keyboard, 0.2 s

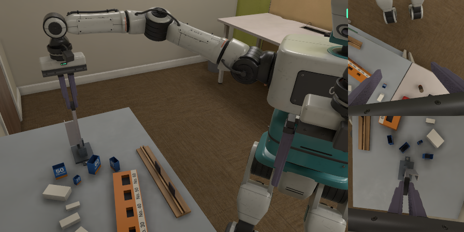R -336 469 782, 0 100 0, -89 0 -45, 12. L 255 359 318, 0 100 0, 89 0 -45, 128. Base. Camera 1438, 1 55 84, 100 -2 0

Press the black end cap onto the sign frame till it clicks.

R> r3 x12
